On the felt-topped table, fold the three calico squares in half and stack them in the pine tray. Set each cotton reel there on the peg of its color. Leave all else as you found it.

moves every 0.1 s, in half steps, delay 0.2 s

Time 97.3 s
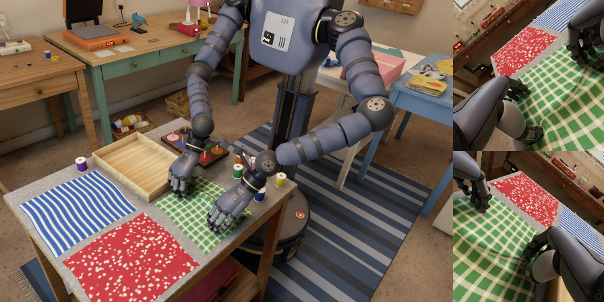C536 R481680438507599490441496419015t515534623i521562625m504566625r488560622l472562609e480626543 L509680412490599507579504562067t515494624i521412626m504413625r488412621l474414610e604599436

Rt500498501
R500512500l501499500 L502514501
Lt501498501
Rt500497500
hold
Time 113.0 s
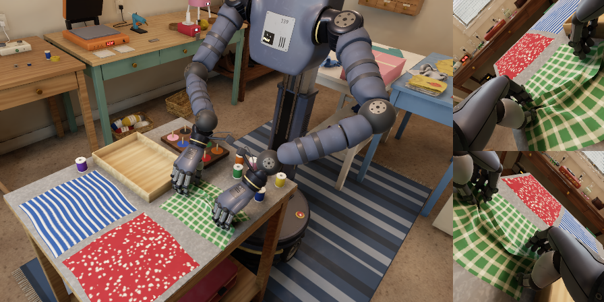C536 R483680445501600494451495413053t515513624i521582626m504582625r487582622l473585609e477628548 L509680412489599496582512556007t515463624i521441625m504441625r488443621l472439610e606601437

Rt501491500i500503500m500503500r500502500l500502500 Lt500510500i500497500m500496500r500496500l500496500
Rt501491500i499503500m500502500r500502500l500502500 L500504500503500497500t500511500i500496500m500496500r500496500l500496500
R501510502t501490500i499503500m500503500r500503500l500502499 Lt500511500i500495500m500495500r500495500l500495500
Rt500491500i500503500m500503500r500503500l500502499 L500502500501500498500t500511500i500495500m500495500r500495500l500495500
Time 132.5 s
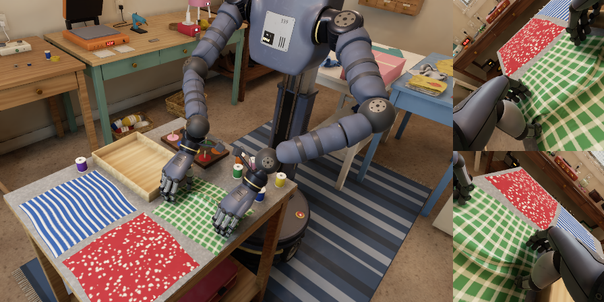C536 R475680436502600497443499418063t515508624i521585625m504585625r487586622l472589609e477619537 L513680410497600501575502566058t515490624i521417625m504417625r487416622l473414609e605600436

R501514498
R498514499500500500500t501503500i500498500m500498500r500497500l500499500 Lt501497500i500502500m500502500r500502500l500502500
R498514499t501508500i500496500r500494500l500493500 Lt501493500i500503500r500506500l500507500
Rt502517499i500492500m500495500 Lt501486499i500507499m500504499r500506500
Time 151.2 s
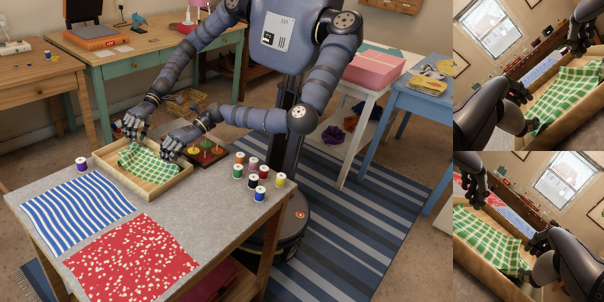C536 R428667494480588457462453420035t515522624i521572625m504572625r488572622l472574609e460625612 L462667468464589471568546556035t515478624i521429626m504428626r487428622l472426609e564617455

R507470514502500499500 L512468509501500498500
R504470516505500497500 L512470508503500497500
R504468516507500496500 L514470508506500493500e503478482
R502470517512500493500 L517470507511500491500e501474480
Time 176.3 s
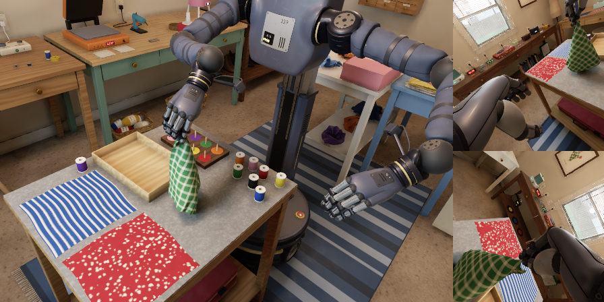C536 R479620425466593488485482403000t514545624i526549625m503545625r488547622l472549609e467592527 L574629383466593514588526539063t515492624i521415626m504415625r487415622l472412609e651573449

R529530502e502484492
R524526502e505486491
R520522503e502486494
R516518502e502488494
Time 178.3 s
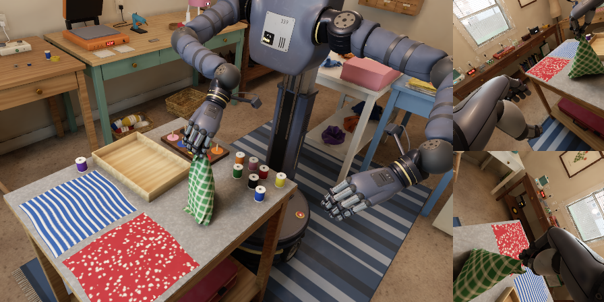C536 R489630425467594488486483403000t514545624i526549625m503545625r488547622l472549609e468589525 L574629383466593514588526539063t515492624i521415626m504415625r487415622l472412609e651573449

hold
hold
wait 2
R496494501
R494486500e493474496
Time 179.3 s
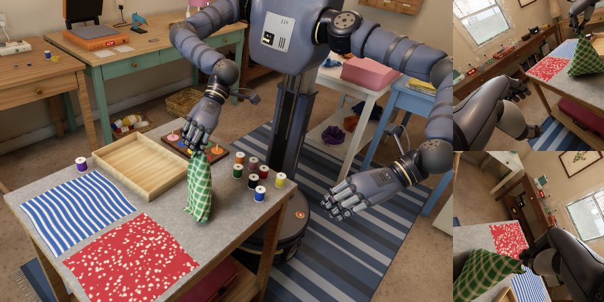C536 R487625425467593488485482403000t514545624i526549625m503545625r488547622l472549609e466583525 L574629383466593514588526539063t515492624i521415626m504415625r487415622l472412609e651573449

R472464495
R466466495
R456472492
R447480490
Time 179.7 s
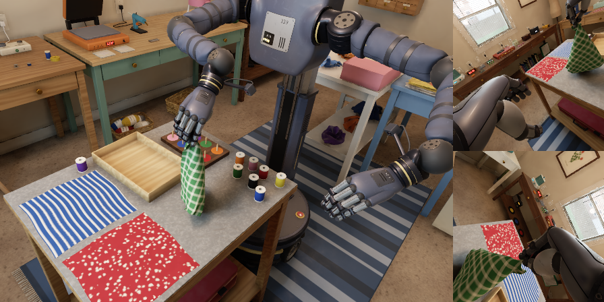C536 R483618424466593488485482403000t514545624i526549625m503545625r488547622l472549609e465580526 L574629383466593514588526539063t515492624i521415626m504415625r487415622l472412609e651573449

R435486489
R426488488
R427490486e490482506
R435494489e493482502
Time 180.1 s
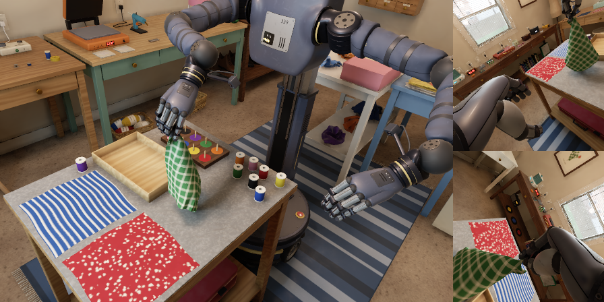C536 R468613422466593488485482403000t514545624i526549625m503545625r488547622l472549609e462577528 L574629383466593514588526539063t515492624i521415626m504415625r487415622l472412609e651573449

R456500492
R478512496
R499538498
R513562497
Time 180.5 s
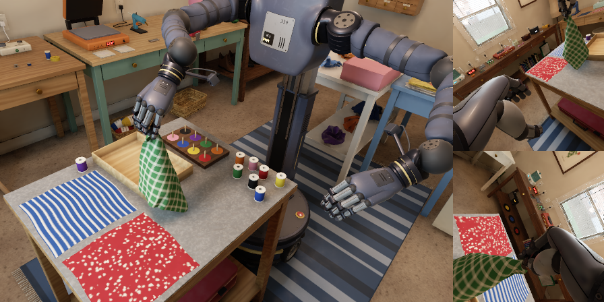C536 R458613420467594488485482403000t514545624i526549625m503545625r488547622l472549609e461576528 L574629383466593514588526539063t515492624i521415626m504415625r487415622l472412609e651573449

R523564500
R531552502
R545542504
R554538506
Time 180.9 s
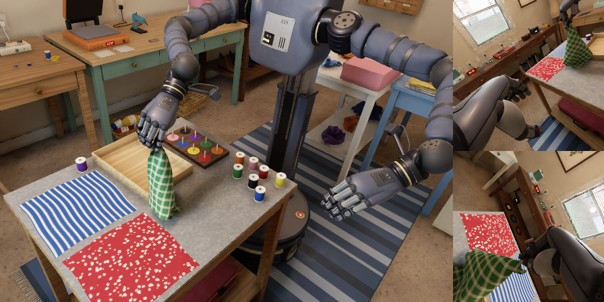C536 R461624420466593488485482403000t514545624i526549625m503545625r488547622l472549609e463581528 L574629383466593514588526539063t515492624i521415626m504415625r487415622l472412609e651573449

R558536507
R556536507e515510490
R554536506
R552536506
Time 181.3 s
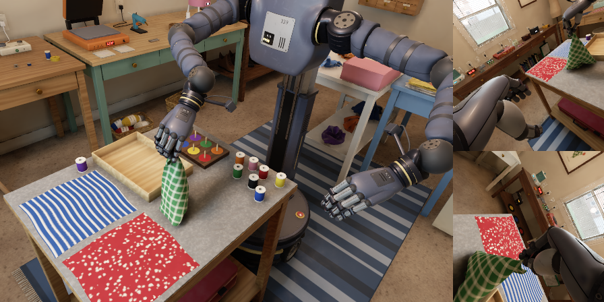C536 R473632421466593488485482403000t514545624i526549625m503545625r488547622l472549609e465587527 L575629383466593514588526539063t515492624i521415626m504415625r487415622l472412609e651573449

R548534505
R546530506
R540526505
R534524505
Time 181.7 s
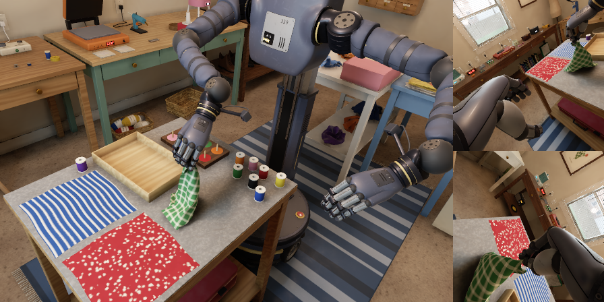C536 R484639422466593488485482403000t514545624i526549625m503545625r488547622l472549609e470590525 L574629383466593514588526539063t515492624i521415626m504415625r487415622l472412609e651573449

R530520504
R526518503
R520514503
R514510502
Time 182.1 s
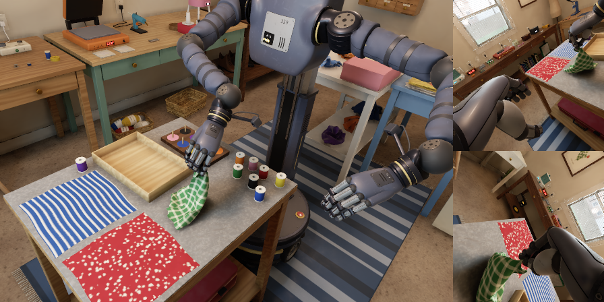C536 R491643422466593488485482403000t514545624i526549625m503545625r488547622l472549609e473594524 L574629383466593514588526539063t515492624i521415626m504415625r487415622l472412609e651573449

hold
R502504501
hold
hold
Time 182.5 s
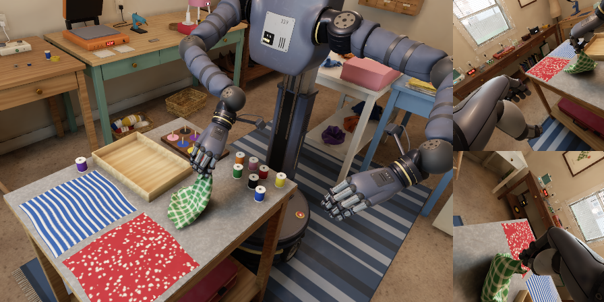C536 R494645423466593488485482403000t514545624i526549625m503545625r488547622l472549609e475595523 L575629383466593514588526539063t515492624i521415626m504415625r487415622l472412609e651573449

hold
hold
R506504502
R514510502
R524516502
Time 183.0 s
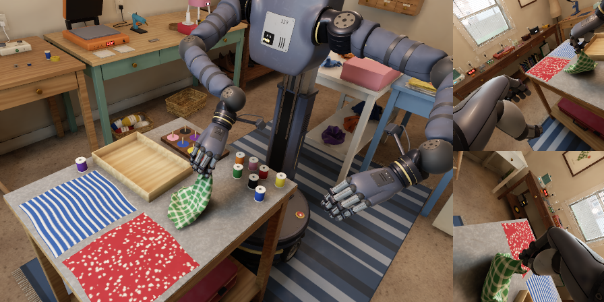C536 R494645423466593488485482403000t514545624i526549625m503545625r488547622l472549609e475595523 L574629383466593514588526539063t515492624i521415626m504415625r487415622l472412609e651573449

R532522503
R541526503501500498500
R545530502
R545534504
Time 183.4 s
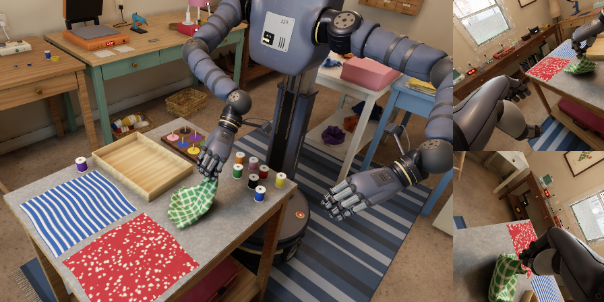C536 R500648423467593488485482403000t514545624i526549625m503545625r488547622l472549609e478597522 L574629383466593514588526539063t515492624i521415626m504415625r487415622l472412609e651573449

R543536503
R542538505502498501500
R540538505501498502500
R536536504501500504500
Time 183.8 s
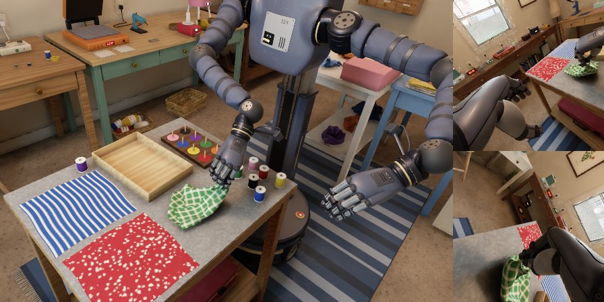C536 R509655424467594489485483403000t514545624i526549625m503545625r488547622l472549609e484601521 L574629383466593514588526539063t515492624i521415626m504415625r487415622l472412609e651573449

R522524502e526514497
R508510500
hold
hold
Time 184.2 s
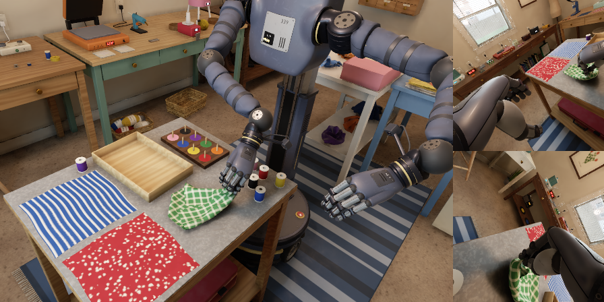C536 R515661424465593489486484402000t514545624i526549625m503545625r488547622l472549609e491605520 L575629383466593514588526539063t515492624i521415626m504415625r487415622l472412609e651573449

R500502500502500501500
hold
R500500500500500500500
hold
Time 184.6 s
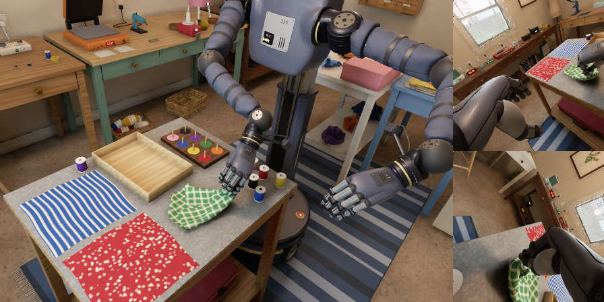C536 R515661424465593490486484402000t514545624i526549625m503545625r488547622l472549609e492605520 L574629383466593514588526539063t515492624i521415626m504415625r487415622l472412609e651573449

hold
hold
R504504501499496498500
R510504503499492496500
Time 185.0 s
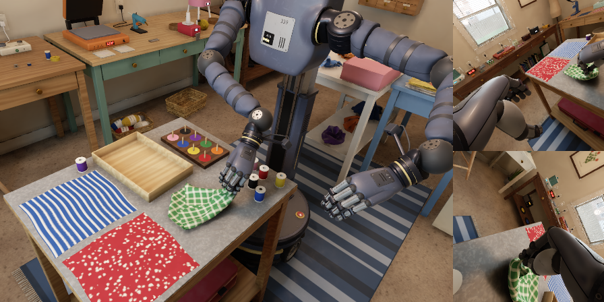C536 R515661424465593490486484402000t514545624i526549625m503545625r488547622l472549609e492605520 L574629383466593514588526539063t515492624i521415626m504415625r487415622l472412609e651573449

R513506506500488494500
R515510506498484493500
R515514506498482493500
R519516507500480494500
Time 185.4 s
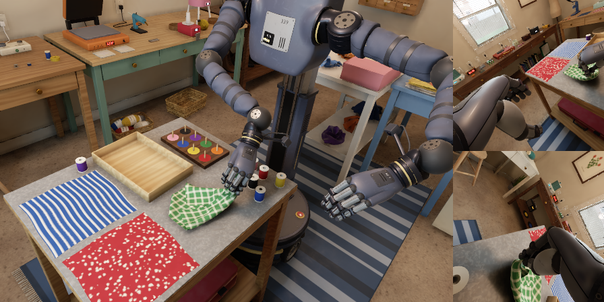C536 R518661425469594487492484402000t514545624i526549625m503545625r488547622l472549609e490606521 L575629383466593514588526539063t515492624i521415626m504415625r487415622l472412609e651573449

R518520509500478494500e484514514
R519522507500478494500e488522520
R515524506499478496500e491518516
R515526506499478498500e491508510
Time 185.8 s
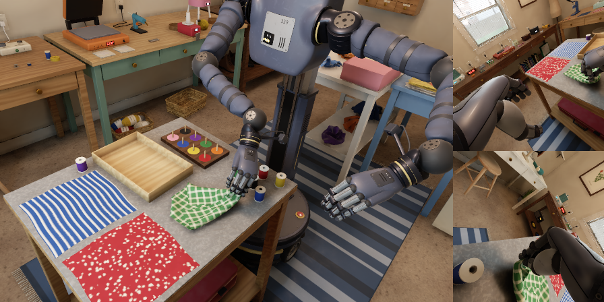C536 R522665426476595482507483402000t514545624i526549625m503545625r488547622l472549609e486608524 L575629383466593514588526539063t515492624i521415626m504415625r487415622l472412609e651573449

R515530506499480498500
R513530506501482498500
R509526505500486500500
R507520504500490500500e498508506
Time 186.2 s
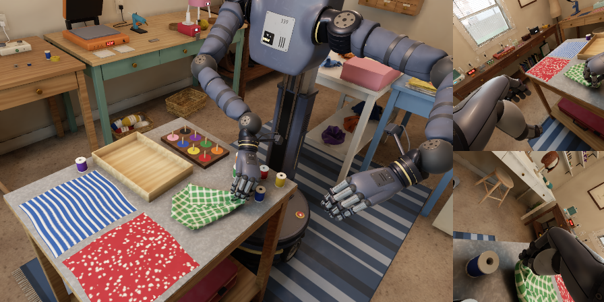C536 R526671427481596478523482404000t513545624i525549625m503545625r488547622l472549609e485612527 L574629383466593514588526539063t515492624i521415626m504415625r487415622l472412609e651573449

R503512503500494500500e499508504
hold
hold
hold
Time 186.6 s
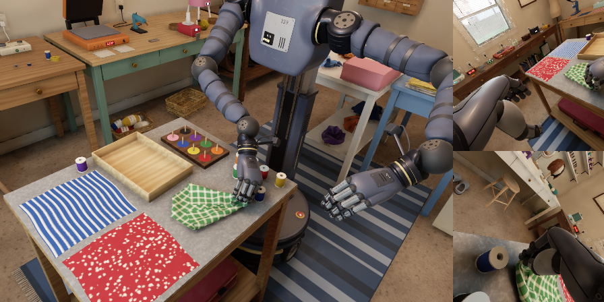C536 R527674428482596477528482406000t513545624i525549625m503545625r488547622l472549609e486614527 L574629383466593514588526539063t515492624i521415626m504415625r487415622l472412609e651573449

Rt504517492i494490496m501498498r500502500l499502500 Lt500491500i500508500m500508500r500508500l500507500
Rt503502497i496500499m500507500r499511501l499507501 Lt500488500i500511500m500512500r500512500l500511500
Rt502484501i498514501m500520501r500515500l499518501 Lt500488500i500512500m500512500r500512500l500510499
Rt503478502i499516500m500518501r500518501l500520500 Lt500490500i500511500m500511500r500511499l500509499
Rt504478501i499521498m501515500r501510499l500512499 Lt500492500i500506500m500505500r500506499l500504500
Rt501490500i499512499m501508500r500509499l501507499 Lt500497500i500504500m500504500r500504500l500505500
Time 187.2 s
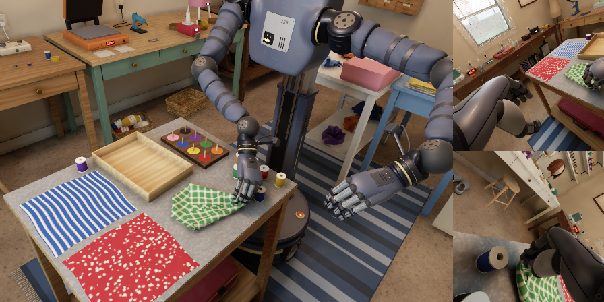C536 R527674428482596477528482406000t511542623i522552626m503554625r487556622l471557610e486614527 L574629383466593514588526539041t515482625i521425626m504425625r487425622l473423609e651573449

Lt500501500m500501500
Rt500501500i500500501m500502500l501503500 Lt500496499i500504499m500503499
Lt500498500i500501500m500501500
Lt500496499i500502499m500501500
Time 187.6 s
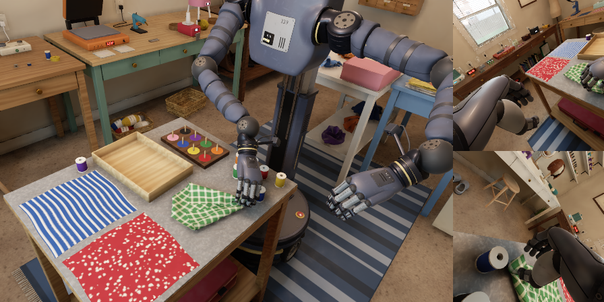C536 R527674428482596477528482406032t515523624i521571625m504569626r487570621l472571609e486614527 L575629383466593514588526539029t515476625i521432626m504432625r487432622l472429609e651573449

Lt500501500i500499500
Lt500501500
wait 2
R500496500
R500488500
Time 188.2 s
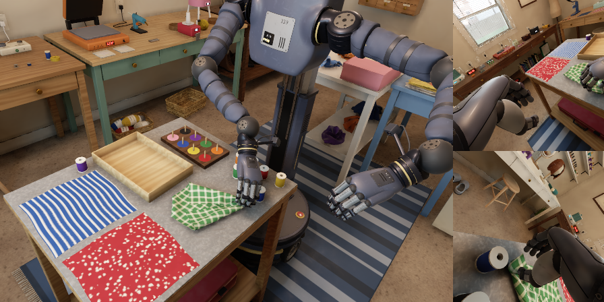C536 R527674428482596477528482406032t515523624i521570626m504570625r487571621l473573609e486614527 L574629383466593514588526539026t515474624i521433625m504433625r487432622l472430609e651573449

R500476500
R500464500
R500456500
R500454500
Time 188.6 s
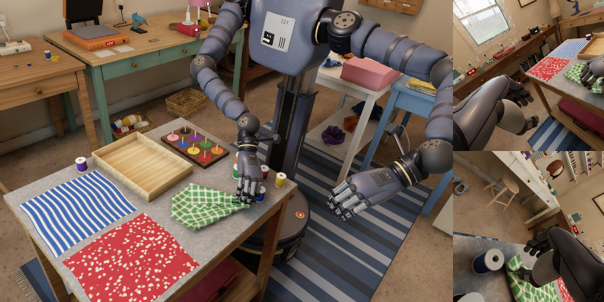C536 R527670428482596477528482406032t515523624i521570626m504570625r487571621l473573609e485613527 L574629383466593514588526539026t515474624i521433625m504433625r487432622l472430609e651573449

R494454507501502498500
R483452516502506492500
R468454533506512487500e449480519
R454456548507518481500e437486533
